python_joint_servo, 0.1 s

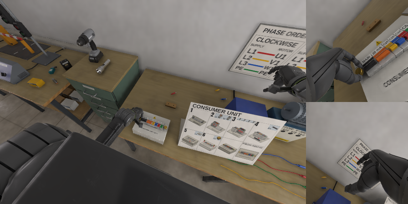R joints 73 69 -71 119 32 -57 64, 583 -274 1192, 46 0 -89, 89 0 46, 42, tips 13 2 104, 13 77 105, 5 37 63, -8 34 56, -18 33 50. L joints -18 18 -6 119 6 -63 16, 392 229 859, 0 0 -100, -100 -1 0, 5, tips 7 -26 105, 20 -49 106, 6 -38 58, -8 -34 53, -18 -34 47. Torso joints 847. Base. Head 22 55. Camera 119 26 1506, 53 22 -82, 37 -93 0
right.servo_j([1.277, 1.205, -1.236, 2.083, 0.556, -0.992, 1.115])
right.gripper.move(0.042)
right.move_thumb(0.013, 0.002, 0.104)
right.move_index(0.013, 0.077, 0.105)
right.move_middle(0.005, 0.037, 0.063)
right.move_ring(-0.008, 0.034, 0.056)
right.move_little(-0.018, 0.033, 0.050)
left.servo_j([-0.310, 0.315, -0.100, 2.080, 0.102, -1.097, 0.276])
left.gripper.move(0.005)
left.move_thumb(0.007, -0.026, 0.105)
left.move_index(0.020, -0.049, 0.106)
left.move_middle(0.006, -0.038, 0.058)
left.move_ring(-0.008, -0.034, 0.053)
left.move_little(-0.018, -0.034, 0.047)
torso.move(0.847)
base.move(0.000, 0.000, 0.000)
head.move(0.383, 0.960)

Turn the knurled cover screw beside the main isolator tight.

right.servo_j([1.277, 1.204, -1.236, 2.081, 0.556, -0.991, 1.114])
right.move_thumb(0.013, 0.003, 0.105)
right.move_little(-0.018, 0.033, 0.051)
left.servo_j([-0.308, 0.316, -0.100, 2.077, 0.103, -1.095, 0.275])
left.gripper.move(0.000)
left.move_thumb(0.005, -0.035, 0.103)
left.move_index(0.021, -0.042, 0.104)
left.move_middle(0.006, -0.038, 0.057)
